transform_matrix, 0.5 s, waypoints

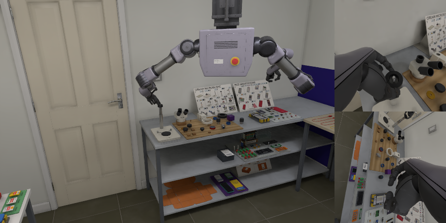R 458 -353 1213, 34 -25 -91, 11 97 -23, 4, tips 15 33 108, 22 60 109, 5 44 74, -11 40 66, -27 38 59. L 419 536 1012, 13 -52 -84, -95 -32 5, 24, tips 16 -19 124, 23 -71 126, 5 -44 63, -12 -43 56, -28 -40 51. Base. Camera -1480 -14 1639, 92 23 -33, 23 -97 -5
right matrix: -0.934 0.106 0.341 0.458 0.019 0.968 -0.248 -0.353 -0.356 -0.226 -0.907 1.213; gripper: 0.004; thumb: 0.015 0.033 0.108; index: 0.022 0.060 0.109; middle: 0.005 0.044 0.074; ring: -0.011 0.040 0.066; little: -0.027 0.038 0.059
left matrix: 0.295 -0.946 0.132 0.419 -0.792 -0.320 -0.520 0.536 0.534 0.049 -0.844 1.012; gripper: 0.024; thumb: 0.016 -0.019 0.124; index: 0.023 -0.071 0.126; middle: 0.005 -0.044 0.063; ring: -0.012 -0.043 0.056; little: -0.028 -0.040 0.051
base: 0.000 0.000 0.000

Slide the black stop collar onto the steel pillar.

right matrix: -0.934 0.106 0.340 0.458 0.019 0.969 -0.248 -0.353 -0.356 -0.225 -0.907 1.212; thumb: 0.015 0.032 0.109; index: 0.022 0.061 0.109; ring: -0.012 0.040 0.065
left matrix: 0.299 -0.946 0.127 0.419 -0.792 -0.320 -0.520 0.536 0.533 0.055 -0.844 0.999; gripper: 0.009; thumb: 0.017 -0.030 0.123; index: 0.022 -0.059 0.123; middle: 0.005 -0.045 0.063; little: -0.027 -0.039 0.051
